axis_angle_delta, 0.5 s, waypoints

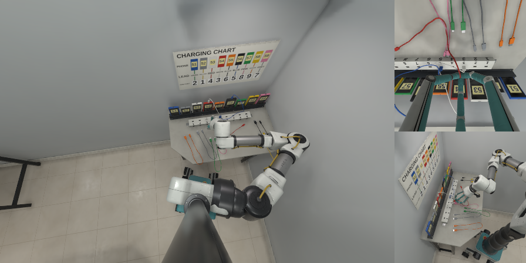R 471 -9 154, 47 17 -86, 11 96 26, 0, tips 0 -4 201, 3 3 200, -4 4 201. Base. Camera 37 4 1081, 35 7 -93, 20 -98 0

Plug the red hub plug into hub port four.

position: -2.3 0.0 -1.6; rotation: -0.29 0.95 0.13 0.2; gripper: 1.9; thumb: 0.0 1.7 -0.7; index: -1.8 -1.2 -0.9; middle: 2.0 -1.3 -1.0
base: 0.0 0.0 0.0
